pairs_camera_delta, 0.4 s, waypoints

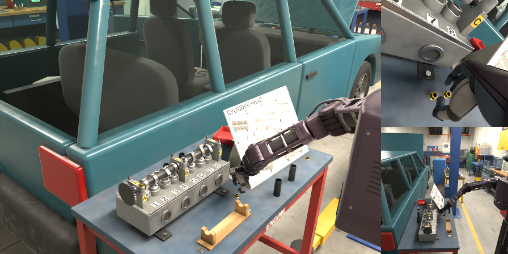R 164 214 1290, -2 91 41, -26 -40 88, 14, tips 14 21 91, 14 59 91, 5 36 63, -8 33 55, -18 33 50. Base. Camera 1559, 2 -91 -41

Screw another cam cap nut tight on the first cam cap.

position x=+1 y=+32 z=+16 rotation rx=+0.6 ry=-0.4 rz=-0.1 grip=+1 thumb thumb_x=+0 thumb_y=+0 thumb_z=+0 index index_x=+0 index_y=+0 index_z=+0 middle middle_x=+0 middle_y=+0 middle_z=+0 little little_x=+0 little_y=+0 little_z=-1
